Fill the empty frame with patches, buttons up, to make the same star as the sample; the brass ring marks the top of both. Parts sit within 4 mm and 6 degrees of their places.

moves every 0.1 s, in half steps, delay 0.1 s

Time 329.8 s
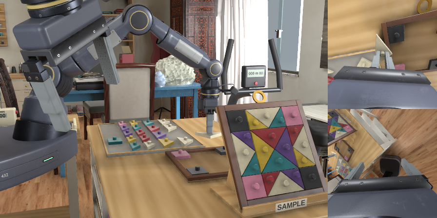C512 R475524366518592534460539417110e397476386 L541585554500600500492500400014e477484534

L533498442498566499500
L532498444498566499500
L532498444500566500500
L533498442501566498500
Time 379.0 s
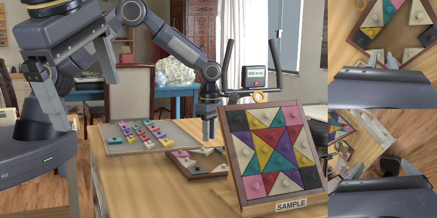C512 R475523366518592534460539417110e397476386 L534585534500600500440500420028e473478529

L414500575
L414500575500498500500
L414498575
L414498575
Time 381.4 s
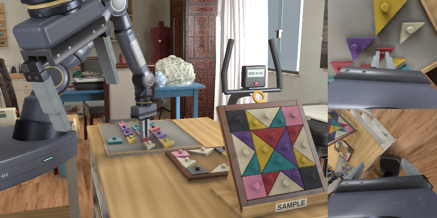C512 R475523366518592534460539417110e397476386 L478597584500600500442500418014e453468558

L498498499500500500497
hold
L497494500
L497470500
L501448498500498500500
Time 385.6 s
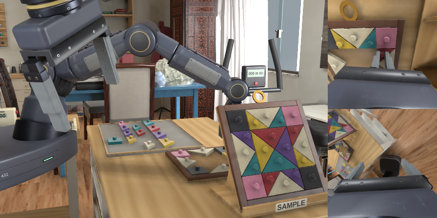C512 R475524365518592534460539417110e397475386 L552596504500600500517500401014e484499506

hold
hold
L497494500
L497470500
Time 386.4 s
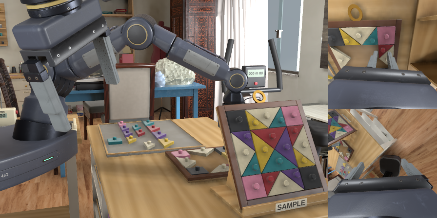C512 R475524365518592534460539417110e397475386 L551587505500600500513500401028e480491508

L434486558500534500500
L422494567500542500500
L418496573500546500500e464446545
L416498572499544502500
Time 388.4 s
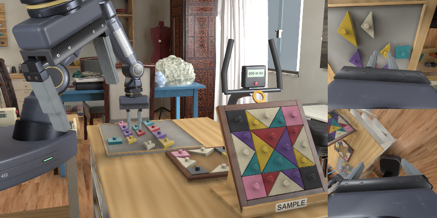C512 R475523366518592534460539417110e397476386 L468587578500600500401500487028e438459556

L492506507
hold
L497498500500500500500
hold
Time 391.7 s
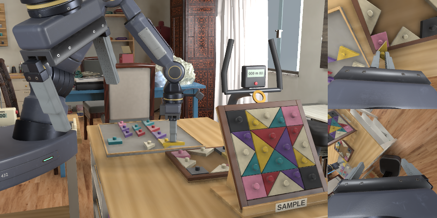C512 R475524365518592534460539417110e397476386 L510585527500600501505501400014e461466520

L561498426498436499500
L564500425500436500500
L562502427500438500500
L555508434500442497500
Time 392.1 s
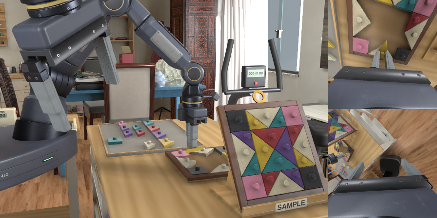C512 R475523365518592534460539417110e397476386 L523585512499600500546501411014e466472508

L544514445500452497500
L532520461498466499500
L516514482498482499500
hold
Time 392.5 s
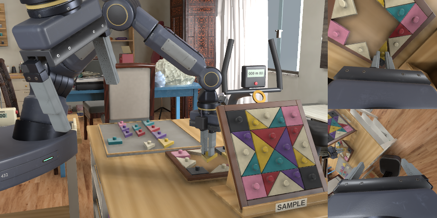C512 R475524365518592534460539417110e397476386 L533588500500600500574500433014e470482498

L499498502500500500500
hold
hold
hold
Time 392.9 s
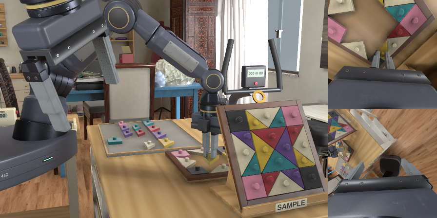C512 R475524365518592534460539417110e397476386 L534589499500600500576500435014e471483497

hold
hold
L498498503
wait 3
L499514502500498500500e506514489
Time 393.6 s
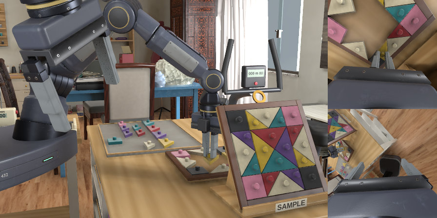C512 R475524365518592534460539417110e397476386 L534589499500600500576500435014e471483497

L499528502
L498528499
L497520500
L497514498
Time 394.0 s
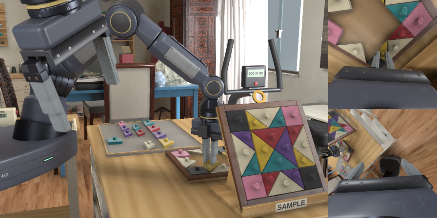C512 R475524365518592534460539417110e397476386 L534594499500600500576500436014e472486496

L498510496
L498506496
L498504499501500498514
hold
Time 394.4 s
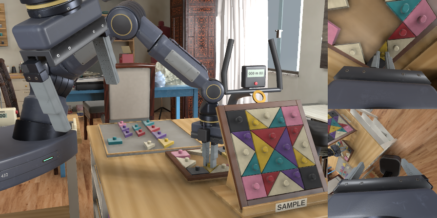C512 R475524365518592534460539417110e397476386 L533596498500600500577500436014e473487495

hold
hold
L499494502
L499470502
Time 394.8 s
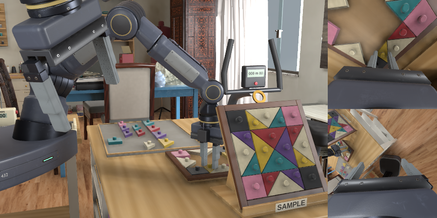C512 R475524365518592534460539417110e397476386 L533596498500600501577500436028e473487495

L496446502
L488448513
L478464529
L464478551499498502500
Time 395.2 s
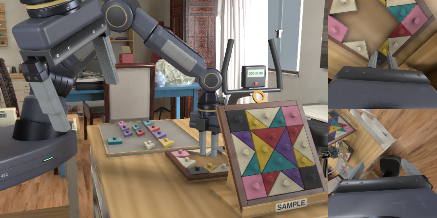C512 R475524365518592534460539417110e397476386 L532587500500600501576500436028e470482496

L450486570
L440494583
L434498591
L434500591
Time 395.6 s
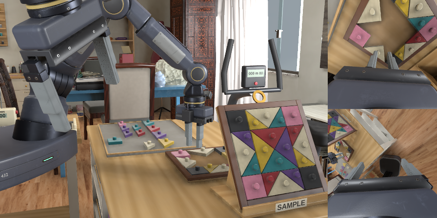C512 R475523365518592534460539417110e397476386 L519585519500600500577500436028e464471508

L436498589
L434498591
L434498591500498500500
L434500591
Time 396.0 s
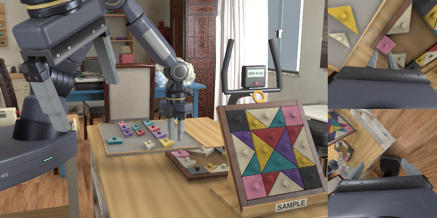C512 R475524365518592534460539417110e397476386 L507585536500600500577500436028e461466517

L436500589
L436498589
L433498590
L433500590e480494547
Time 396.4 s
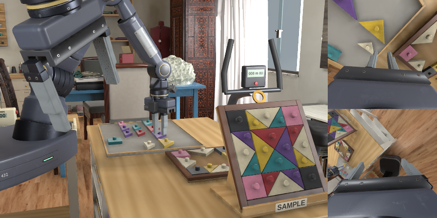C512 R475524365518592534460539417110e397476386 L493585555500600500578500437028e455462531

L436500589e482496544
L434498591e482498547
L434498591500498500500
L433500590
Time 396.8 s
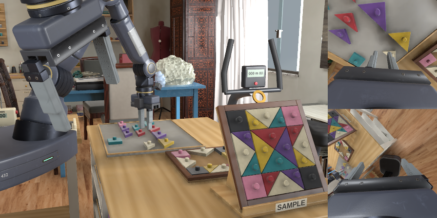C512 R475523366518592534460539417110e397476386 L479585575500600500578500437028e451461542

L436500589
L437502588
L442508577
L453520562
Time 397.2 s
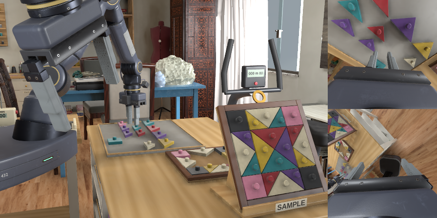C512 R475523366518592534460539417110e397476386 L465586594500600499578499438028e448462552

L465526546
L482516524
L494504508
hold
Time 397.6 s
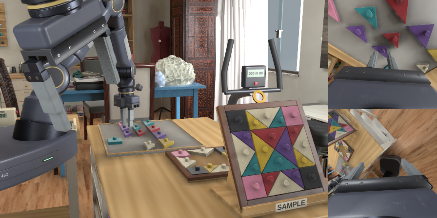C512 R475523366518592534460539417110e397476386 L459590603500600500578500438028e450467559

hold
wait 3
L497500498
hold
L498498499
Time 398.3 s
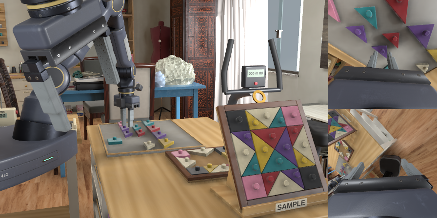C512 R475524366518592534460539417110e397476386 L459590602500600500578500438028e450467559

hold
hold
L499518502
L499534502
L497530500
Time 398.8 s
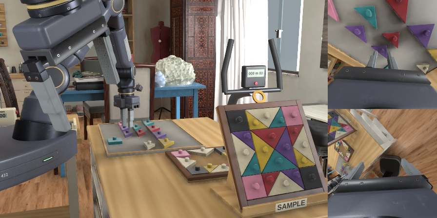C512 R475523365518592534460539417110e397476386 L459591602500600500578500437028e451468560

L498520499
hold
L498502499
hold
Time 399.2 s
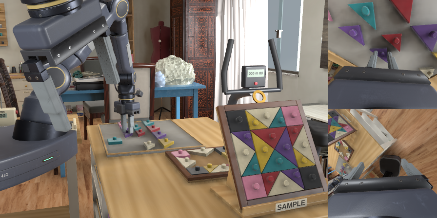C512 R475524366518592534460539417110e397476386 L459596602500600500578500438028e453471562

L497500500502498501484
L497498500
L497498500500500500500
hold
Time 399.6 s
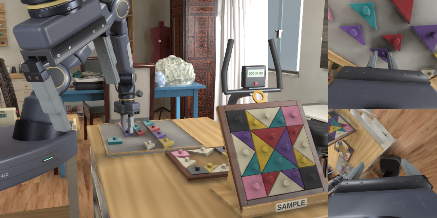C512 R475524366518592534460539417110e397476386 L459597602499600500579501438028e454471562

hold
hold
L498484499
L498456499
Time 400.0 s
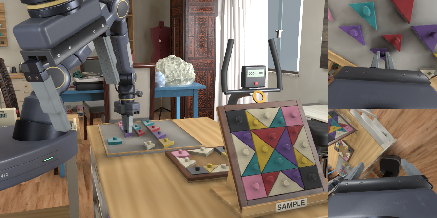C512 R475524366518592534460539417110e397476386 L459596602500600500579500438014e454471562

L503444492500502500500
L510454480500504500500
L524472461500510500500
L540484437500514500500
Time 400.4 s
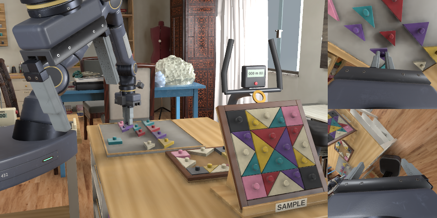C512 R475523366518592534460539417110e397476386 L461586599500600500577500436014e449465557

L550492420500518500500
L556496412500520500500
L561498408498522499500
L561498406498522499500
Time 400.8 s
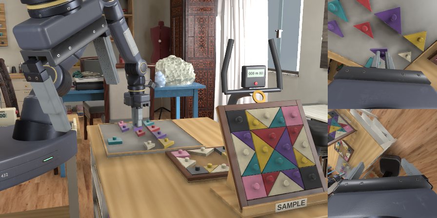C512 R475524366518592534460539417110e397476386 L473585582500600501567501426014e447461549

L561498406500522500500
L558500409500520500500e524502451
L560500407498520499500
L560498407498522499500
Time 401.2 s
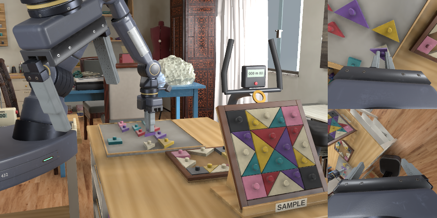C512 R475524365518592534460539417110e397476386 L488585558500600500553500415014e452460537

L560498407498522499500
L560498410500520500500
L560500407500520500500
L560500407498522499500
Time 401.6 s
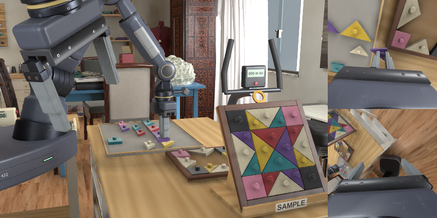C512 R475524365518592534460539417110e397476386 L502585538500600501538501408014e457463526

L560498407498522499500
L561498408498522499500
L559500412500520500500
L556504415501520498500
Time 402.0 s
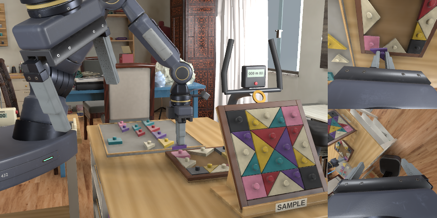C512 R475524365518592534460539417110e397476386 L515585518499600500523500403014e463468515

L549510424500518497500
L535518444498514499500
L521516466
L508508486
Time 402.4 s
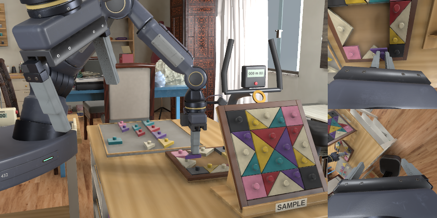C512 R475524365518592534460539417110e397476386 L524589504500600500513500401014e468475508

hold
hold
hold
L499498502500502500500
L499506502
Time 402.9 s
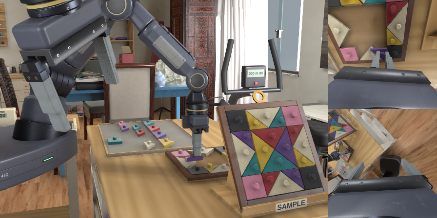C512 R475523365518592534460539417110e397476386 L524589504500600500513500401014e468475508

L498520503
L498528503
L499524502
L497516500
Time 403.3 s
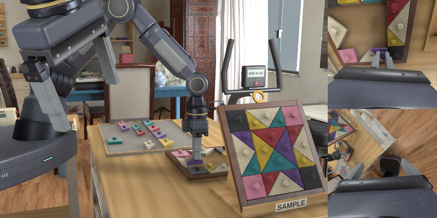C512 R475524365518592534460539417110e397476386 L524593505500600500512500401014e470477508

L494512498
L494510498
hold
L497502500500500500514
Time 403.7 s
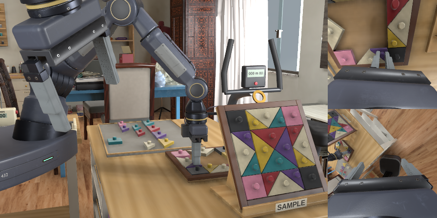C512 R475524365518592534460539417110e397476386 L523596504500600500512500401014e471478507

hold
hold
hold
hold
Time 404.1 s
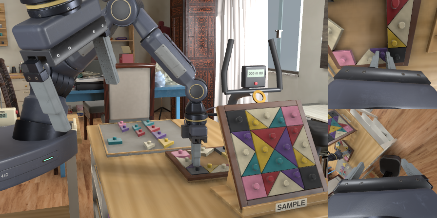C512 R475524365518592534460539417110e397476386 L523597504500600500512500401028e471479507

hold
L499482502
L499456502e481480496
L494446508
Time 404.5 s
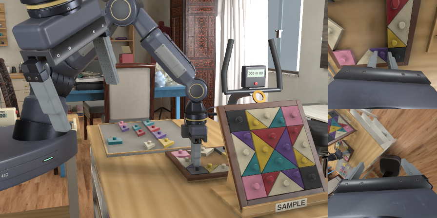C512 R475524365518592534460539417110e397476386 L523595504500600500512500401028e471478507

L487454520
L479470542500498500500
L468484566
L456492585500498500500
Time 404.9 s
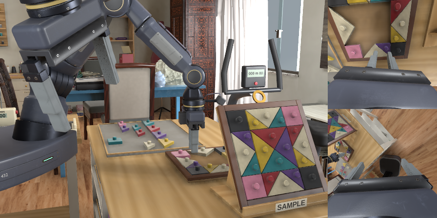C512 R475524365518592534460539417110e397476386 L521586509500600500512500401028e465471510

L452496591500498500500
L450498597
L450500600500498500500
L450500597
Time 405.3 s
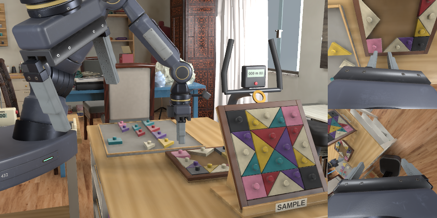C512 R475523365518592534460539417110e397476386 L510585531500600500514500401028e460465526

L451498596500498500500
L450498597502496501500
L450500597
L450500597500498500500
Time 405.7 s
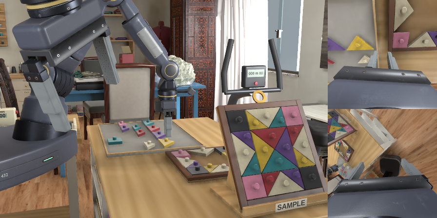C512 R475523366518592534460539417110e397476386 L501585550500600500516500401028e456463535

L450498597500498500500
L450498597500498500500
L450498597
L451498596502498501500
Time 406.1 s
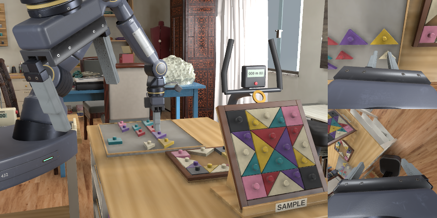C512 R475523366518592534460539417110e397476386 L488585574500600500517500401028e451463548

L451498596
L449502594500498500500
L453506590
L460514577500498500500
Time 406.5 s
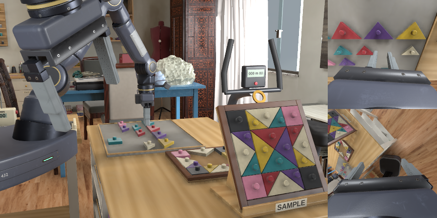C512 R475523366518592534460539417110e397476386 L478585595500600500519500402028e450465557

L468524559
L480522537
L491510516
hold
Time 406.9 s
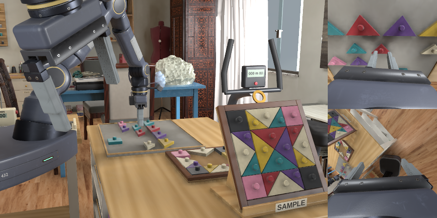C512 R475523366518592534460539417110e397476386 L472589606500600500519500402028e452469562

hold
hold
L497498500500498500500
L497508500
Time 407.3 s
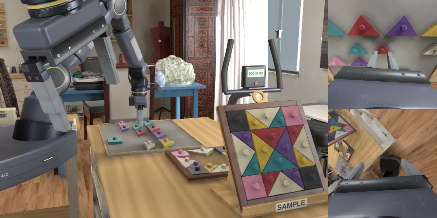C512 R475524366518592534460539417110e397476386 L472590606500600500519500402028e452470562

L498526499
L498532499
L498526499
L497514500501500498484
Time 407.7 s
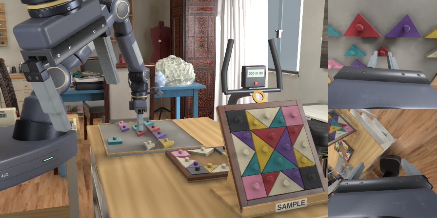C512 R475523366518592534460539417110e397476386 L472596606500600500520500402028e455473564

hold
L498500499
hold
hold
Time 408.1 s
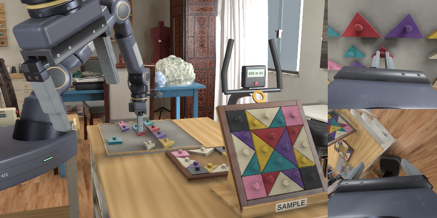C512 R475523366518592534460539417110e397476386 L472596606500600500520500402014e455473565

hold
L497484500
L497458500
L503444492500498500500
L508452479500494500500
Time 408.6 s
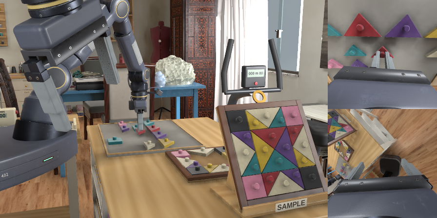C512 R475524366518592534460539417110e397476386 L472593606501600500520500402014e453471563

L522470457500486500500e498478463
L536482435500480500500
L548492413500478500500
L552496404500474500500
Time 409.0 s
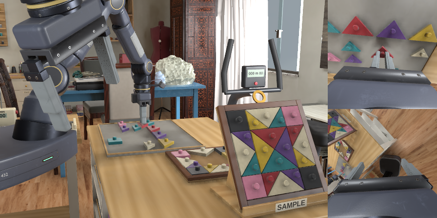C512 R475523366518592534460539417110e397476386 L477585597500600500529500404014e451465555

L553498400500472500500
L552498401500472500500
L553498402500474500500
L554500401498474499500
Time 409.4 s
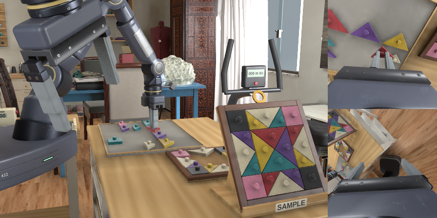C512 R475524366518592534460539417110e397476386 L491585573500600501549501413014e455463541

L557500398498472499500
L554498401500472500500
L554498401500472500500
L553498402498472499500e524518425
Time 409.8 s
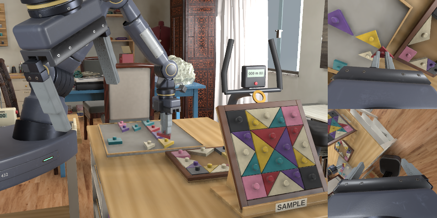C512 R475524366518592534460539417110e397476386 L502585553500600501564501424014e459464531

L553500402498474499500e522522424
L551504406498476499500
L543512420500478500500
L532518441500484500500
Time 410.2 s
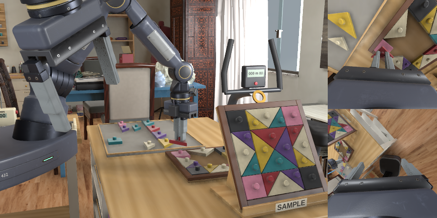C512 R475524365518592534460539417110e397476386 L514585532500600500578500438014e464469515

L520516463498490499500
L508508486
hold
L497498500500500500500
